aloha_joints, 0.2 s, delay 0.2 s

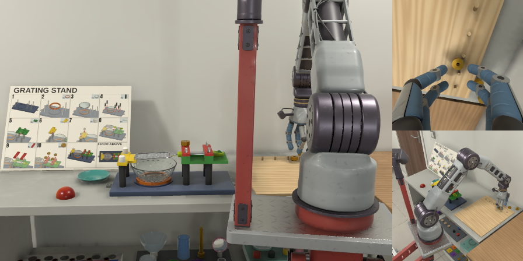R joints -1 42 95 0 43 -25, 876 14 895, 0 0 -100, 90 44 0, 37, tips 18 -27 146, 18 27 147, -18 26 147, -18 -27 146. Torso joints 428. Base. Camera -589 170 1281, 96 14 -22, 15 -99 0
[-0.023, 0.739, 1.652, 0.000, 0.746, -0.429, 0.30, 0.018, -0.027, 0.146, 0.018, 0.027, 0.147, -0.018, 0.026, 0.147, -0.018, -0.027, 0.146, 0.428, 0.000, 0.000, 0.000]

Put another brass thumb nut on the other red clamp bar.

[-0.023, 0.790, 1.651, 0.000, 0.699, -0.437, 0.30, 0.018, -0.027, 0.146, 0.018, 0.027, 0.147, -0.018, 0.027, 0.146, -0.018, -0.027, 0.146, 0.428, 0.000, 0.000, 0.000]
